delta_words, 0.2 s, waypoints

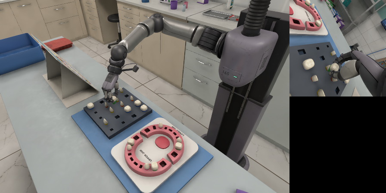R -169 545 653, -1 100 0, -50 -1 -86, 20, tips 12 22 105, 20 54 105, 5 55 105, -8 34 51. Base. Camera 645, -3 64 77, 100 5 0

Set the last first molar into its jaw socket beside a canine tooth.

R right 95 up 1 near 69 ccw 21 close 14t501513497i499494498m500494498r500501497 B500500500
